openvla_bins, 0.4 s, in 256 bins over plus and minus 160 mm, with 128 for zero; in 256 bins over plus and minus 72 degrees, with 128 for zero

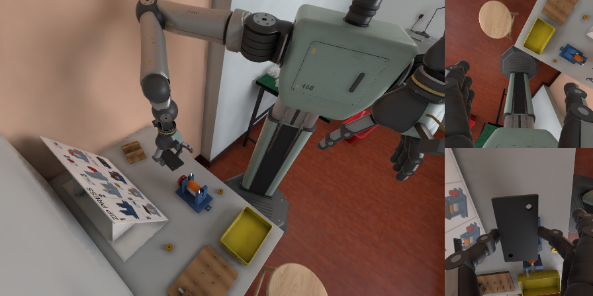R -201 38 801, -12 65 75, 71 -48 53, 48, tips 0 -34 144, 23 78 145, 0 31 146, -23 86 142. L 279 13 414, -12 64 76, -95 -29 9, 126, tips 0 76 145, 23 -74 147, 0 -74 147, -23 -74 147. Base. Camera 1560, 13 -64 -75

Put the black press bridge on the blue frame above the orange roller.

193 165 104 129 123 123 66 128 128 128 128 128 128 128 128 128 128 124 130 128 128 128 128 128 128 255 128 128 128 128 128 128 128 128 128 128 128 128 128 128 128
